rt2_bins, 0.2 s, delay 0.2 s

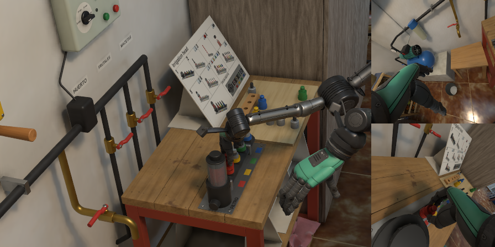R 602 -168 856, 3 1 -100, 15 -99 0, 21, tips 13 28 124, 23 66 125, 6 63 124, -10 42 56, -22 41 51. L 427 305 1075, 0 0 -100, -99 -17 0, 96, tips 15 12 123, 21 -106 124, 4 -106 125, -13 -107 122, -28 -104 102. Base. Camera 594 1346 1970, 7 -84 -54, -99 -1 -11

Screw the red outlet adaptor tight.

0 128 129 129 129 129 131 238 125 121 131 129 132 130 128 130 129 128 128 128 128 128 128 128 128 128 128 128 128 0 128 128 128 128 128 128 128 128 128 128 128 128 128 128 128 128 128 128
